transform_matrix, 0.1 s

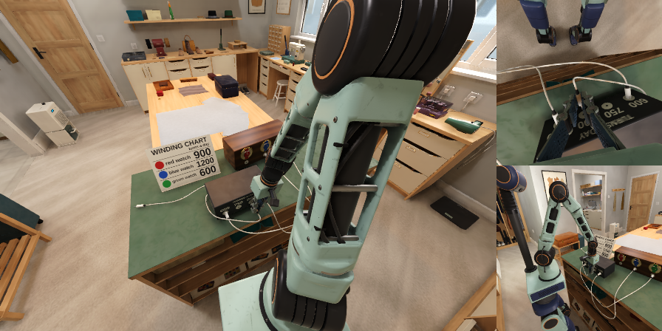R 345 -19 951, 5 19 -98, -19 97 18, 11. Camera -1 113 1558, 69 -19 -70, -27 -96 0
matrix: -0.981 -0.189 0.053 0.345 -0.176 0.966 0.191 -0.019 -0.087 0.178 -0.980 0.951; gripper: 0.011

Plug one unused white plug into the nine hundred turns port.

matrix: -0.981 -0.189 0.052 0.348 -0.176 0.966 0.191 -0.019 -0.087 0.178 -0.980 0.951; gripper: 0.000
